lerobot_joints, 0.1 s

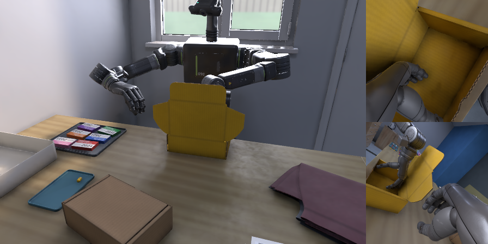R joints 70 50 -46 79 117 -63 -54, 587 -212 954, 19 44 -88, 33 82 47, 26, tips 15 26 124, 21 68 126, 4 68 126, -13 68 121, -27 70 109. L joints 102 19 -102 77 94 -76 29, 527 64 841, -45 25 -86, -75 41 51, 86, tips 15 5 124, 21 -95 125, 5 -97 125, -12 -99 122, -28 -98 106. Torso joints 211. Base. Camera 1480 177 1321, -89 -21 -40, -23 97 0
{"right_j1.pos": 69.6, "right_j2.pos": 50.0, "right_j3.pos": -46.2, "right_j4.pos": 79.4, "right_j5.pos": 117.5, "right_j6.pos": -63.3, "right_j7.pos": -53.8, "right_grip.pos": 27, "right_thumb_x.pos": 15.2, "right_thumb_y.pos": 26.3, "right_thumb_z.pos": 124.3, "right_index_x.pos": 20.6, "right_index_y.pos": 67.6, "right_index_z.pos": 125.7, "right_middle_x.pos": 4.2, "right_middle_y.pos": 67.6, "right_middle_z.pos": 125.6, "right_ring_x.pos": -12.7, "right_ring_y.pos": 68.0, "right_ring_z.pos": 121.1, "right_little_x.pos": -27.0, "right_little_y.pos": 69.9, "right_little_z.pos": 109.1, "left_j1.pos": 101.9, "left_j2.pos": 19.3, "left_j3.pos": -101.8, "left_j4.pos": 76.9, "left_j5.pos": 93.8, "left_j6.pos": -75.6, "left_j7.pos": 28.6, "left_grip.pos": 90, "left_thumb_x.pos": 15.0, "left_thumb_y.pos": 5.1, "left_thumb_z.pos": 124.3, "left_index_x.pos": 20.9, "left_index_y.pos": -95.1, "left_index_z.pos": 125.5, "left_middle_x.pos": 4.6, "left_middle_y.pos": -97.5, "left_middle_z.pos": 124.6, "left_ring_x.pos": -12.2, "left_ring_y.pos": -98.9, "left_ring_z.pos": 122.0, "left_little_x.pos": -27.5, "left_little_y.pos": -98.1, "left_little_z.pos": 105.6, "t1.pos": 210.6, "forward.pos": 0.0, "left.pos": 0.0, "turn_left.pos": 0.0}

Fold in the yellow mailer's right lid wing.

{"right_j1.pos": 71.8, "right_j2.pos": 46.4, "right_j3.pos": -46.7, "right_j4.pos": 74.7, "right_j5.pos": 117.1, "right_j6.pos": -63.7, "right_j7.pos": -55.1, "right_grip.pos": 27, "right_thumb_x.pos": 15.2, "right_thumb_y.pos": 26.0, "right_thumb_z.pos": 124.5, "right_index_x.pos": 20.6, "right_index_y.pos": 67.5, "right_index_z.pos": 125.7, "right_middle_x.pos": 4.2, "right_middle_y.pos": 67.6, "right_middle_z.pos": 125.7, "right_ring_x.pos": -12.7, "right_ring_y.pos": 68.1, "right_ring_z.pos": 121.1, "right_little_x.pos": -27.1, "right_little_y.pos": 70.0, "right_little_z.pos": 109.1, "left_j1.pos": 101.3, "left_j2.pos": 18.7, "left_j3.pos": -102.3, "left_j4.pos": 76.0, "left_j5.pos": 94.2, "left_j6.pos": -76.4, "left_j7.pos": 28.1, "left_grip.pos": 96, "left_thumb_x.pos": 15.1, "left_thumb_y.pos": 5.2, "left_thumb_z.pos": 124.3, "left_index_x.pos": 20.9, "left_index_y.pos": -105.6, "left_index_z.pos": 123.5, "left_middle_x.pos": 4.8, "left_middle_y.pos": -99.7, "left_middle_z.pos": 124.4, "left_ring_x.pos": -12.2, "left_ring_y.pos": -99.1, "left_ring_z.pos": 122.0, "left_little_x.pos": -28.0, "left_little_y.pos": -98.9, "left_little_z.pos": 105.4, "t1.pos": 209.9, "forward.pos": 0.1, "left.pos": -0.2, "turn_left.pos": 0.0}
